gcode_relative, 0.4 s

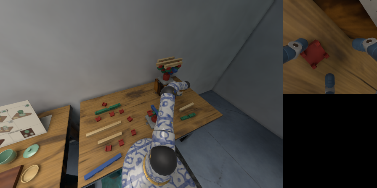R 552 -527 64, 47 -15 -87, 15 -96 25, 77, tips 0 -46 147, 41 24 147, -40 23 147. Base. Head -24 45. Camera 14 117 803, 65 -29 -70, -41 -91 0

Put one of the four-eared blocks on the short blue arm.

G91 G1 X0.0 Y1.4 Z-19.5 A-0.3 B0.2 C0.0 S69.6
M100 (thumb) 0.0 5.1 0.0
M100 (index) -4.6 -2.3 -0.6
M100 (middle) 4.7 -2.6 -0.1
